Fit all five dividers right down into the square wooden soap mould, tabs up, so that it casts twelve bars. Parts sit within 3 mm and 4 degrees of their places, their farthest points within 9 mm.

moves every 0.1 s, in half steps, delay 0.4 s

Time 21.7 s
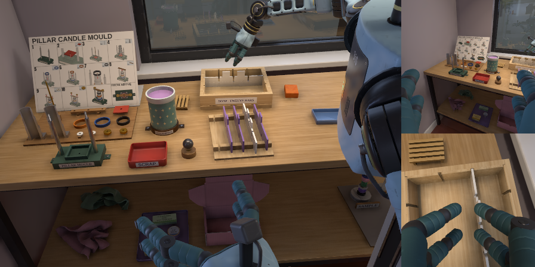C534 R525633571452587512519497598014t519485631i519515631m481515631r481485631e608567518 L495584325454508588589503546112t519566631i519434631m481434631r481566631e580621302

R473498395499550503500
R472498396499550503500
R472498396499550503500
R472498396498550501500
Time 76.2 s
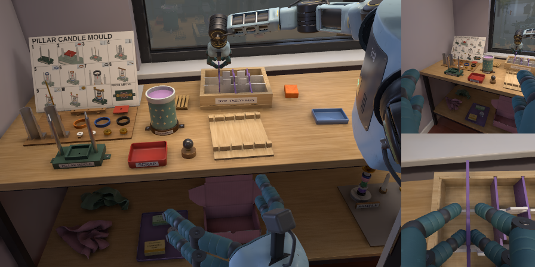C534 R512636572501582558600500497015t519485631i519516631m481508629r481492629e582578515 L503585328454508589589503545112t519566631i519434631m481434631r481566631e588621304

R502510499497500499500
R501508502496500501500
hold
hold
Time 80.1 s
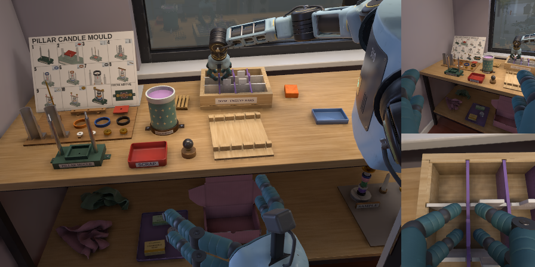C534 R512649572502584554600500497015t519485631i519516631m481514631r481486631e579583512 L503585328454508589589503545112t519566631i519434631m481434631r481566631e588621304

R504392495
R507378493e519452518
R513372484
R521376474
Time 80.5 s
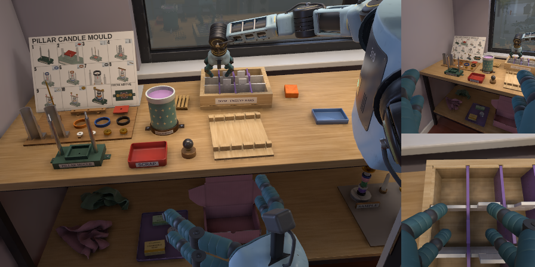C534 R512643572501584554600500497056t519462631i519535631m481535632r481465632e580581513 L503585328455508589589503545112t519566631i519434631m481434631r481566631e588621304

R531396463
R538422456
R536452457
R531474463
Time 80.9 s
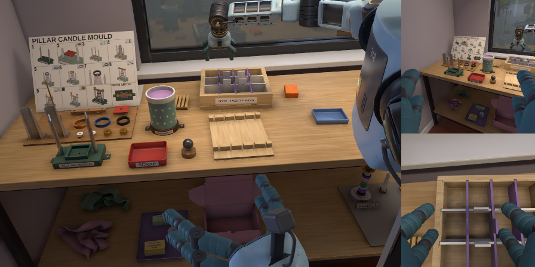C534 R513625571501584554600500498079t519452631i519548631m481547631r481453631e584574516 L503585328455507589589502545112t519566631i519434631m481434631r481566631e588621304

R518490476
hold
R504500495
hold
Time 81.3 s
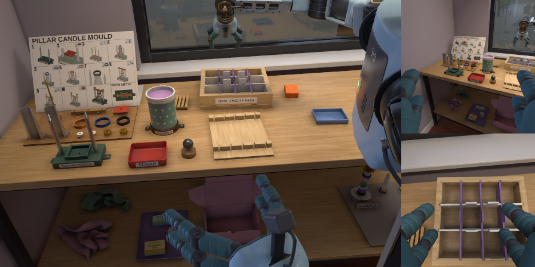C534 R518612565501584555600500498080t519452631i519548631m481548631r481452631e592570519 L503585328455507589589503545112t519566631i519434631m481434631r481566631e588621304

hold
hold
hold
hold
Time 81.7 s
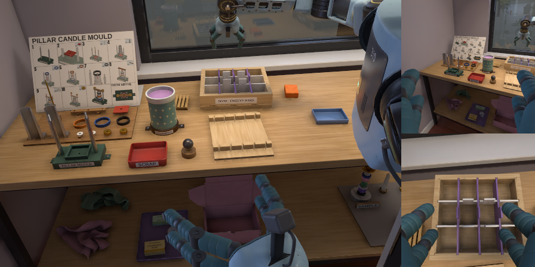C534 R520612563501584554600500497080t519452631i519548631m481548631r481452631e594569519 L503585328455508589589502545112t519566631i519434631m481434631r481566631e588621304

hold
hold
hold
hold
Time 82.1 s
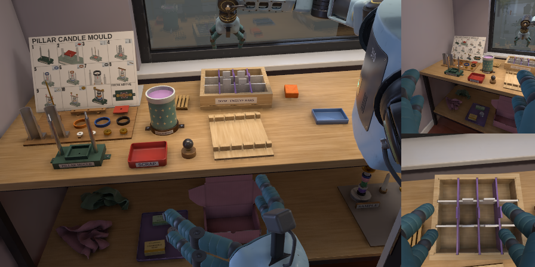C534 R520612563501584554600500497080t519452631i519548631m481548631r481452631e594569519 L503585328454508589589503545112t519566631i519434631m481434631r481566631e588621304

hold
hold
hold
hold
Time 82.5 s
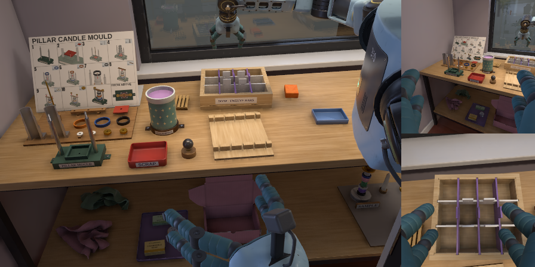C534 R520612563502584554600500497080t519452631i519548631m481548631r481452631e594569519 L503585328454508589589503545112t519566631i519434631m481434631r481566631e588621304

done
